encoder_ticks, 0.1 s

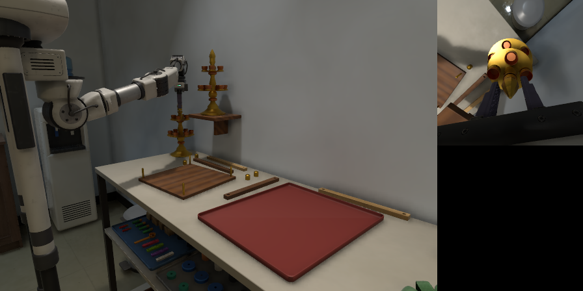R joints -4 102 -76 43 88 -108 78, 838 298 269, 0 0 -100, 49 87 0, 38. Torso joints 601. Base. Camera 58 -953 387, 62 75 -22, 77 -64 -1
1997,3205,1183,2542,3052,821,2939,38,601,0,0,2048

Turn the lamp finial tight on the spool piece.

1995,3207,1174,2538,3059,824,2601,38,601,0,0,2048
